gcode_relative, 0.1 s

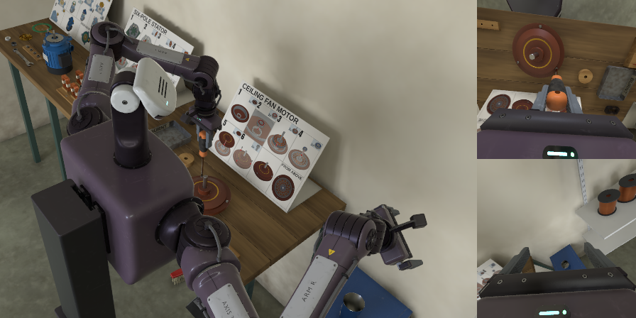R 464 -462 426, 81 -9 -57, -34 -88 -33, 110. L 470 262 205, 4 1 -100, -5 100 1, 31. Base. Camera -334 -700 1266, 53 52 -67, 75 -65 9

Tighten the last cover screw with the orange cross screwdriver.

T2 G91 G1 X0.0 Y0.1 Z0.0 A0.0 B0.1 C-10.5 S21.9
